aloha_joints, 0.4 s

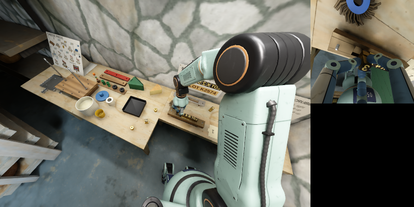R joints -18 32 107 -10 47 132, 404 109 86, -17 -15 -97, -27 -94 19, 14, tips 0 -11 144, 18 9 145, -14 7 145. Torso joints 281. Base. Camera 42 221 717, 53 9 -84, 16 -99 0
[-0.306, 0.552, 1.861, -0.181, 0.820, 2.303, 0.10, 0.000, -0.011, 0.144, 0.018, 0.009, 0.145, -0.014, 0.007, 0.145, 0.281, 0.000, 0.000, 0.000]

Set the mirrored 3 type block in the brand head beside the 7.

[-0.363, 0.502, 2.005, -0.419, 0.621, 2.570, 0.00, 0.000, -0.004, 0.141, -0.003, 0.001, 0.134, 0.006, 0.001, 0.135, 0.281, 0.000, 0.000, 0.000]
